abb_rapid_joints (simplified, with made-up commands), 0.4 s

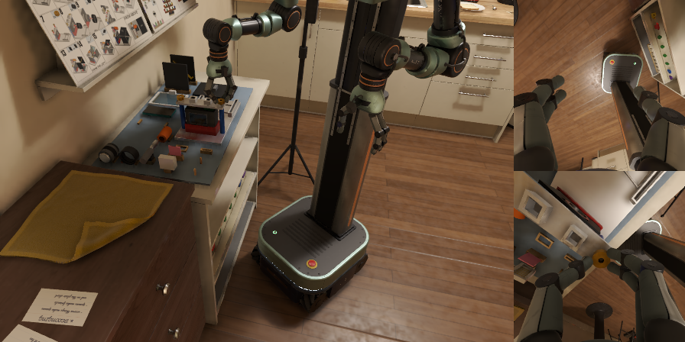R joints -19 11 116 10 -97 -167, 314 -277 168, 0 0 -100, -99 15 0, 20, tips 0 -18 144, 12 19 146, -12 19 146. L joints -28 8 139 7 -110 96, 251 253 254, 0 0 -100, 0 -100 0, 100, tips 0 60 146, 12 -58 147, -12 -58 147. Torso joints 933. Base. Camera 991 671 789, -52 -57 -63, -75 66 2
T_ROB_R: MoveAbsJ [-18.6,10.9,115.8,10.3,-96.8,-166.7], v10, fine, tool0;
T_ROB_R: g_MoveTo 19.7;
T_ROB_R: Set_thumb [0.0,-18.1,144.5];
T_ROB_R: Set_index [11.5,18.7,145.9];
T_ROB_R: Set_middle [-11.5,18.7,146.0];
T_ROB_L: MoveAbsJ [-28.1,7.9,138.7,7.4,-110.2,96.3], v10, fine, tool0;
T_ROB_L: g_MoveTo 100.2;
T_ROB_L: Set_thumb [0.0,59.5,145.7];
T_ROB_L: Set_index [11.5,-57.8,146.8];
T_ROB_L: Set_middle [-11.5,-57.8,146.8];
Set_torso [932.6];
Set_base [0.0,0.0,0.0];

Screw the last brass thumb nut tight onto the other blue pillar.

T_ROB_R: MoveAbsJ [-18.7,11.0,115.5,10.4,-96.4,-136.6], v10, fine, tool0;
T_ROB_R: g_MoveTo 3.7;
T_ROB_R: Set_thumb [0.0,-12.1,142.8];
T_ROB_R: Set_index [11.5,13.4,144.9];
T_ROB_R: Set_middle [-11.5,12.4,144.2];
T_ROB_L: MoveAbsJ [-28.1,8.0,138.7,7.5,-110.3,96.4], v10, fine, tool0;
T_ROB_L: g_MoveTo 100.4;
T_ROB_L: Set_thumb [0.0,58.7,145.3];
T_ROB_L: Set_index [11.5,-57.7,147.0];
T_ROB_L: Set_middle [-11.5,-57.7,147.0];
Set_base [0.0,-0.1,0.0];
